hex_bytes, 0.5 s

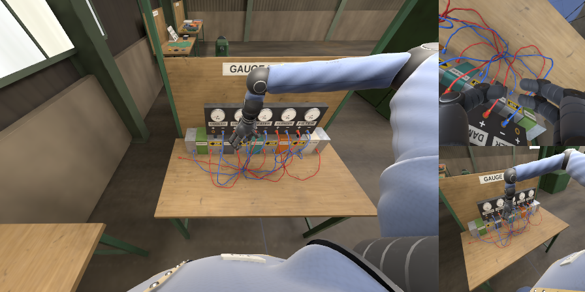R 117 577 548, -5 99 12, -84 2 -55, 22, tips 0 -23 158, 15 22 160, -15 22 160. Base. Camera 885, 0 74 68, 100 0 0

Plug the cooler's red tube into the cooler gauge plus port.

40DDCF9097CE83F4DCDA9800800800800800800800800800800800800
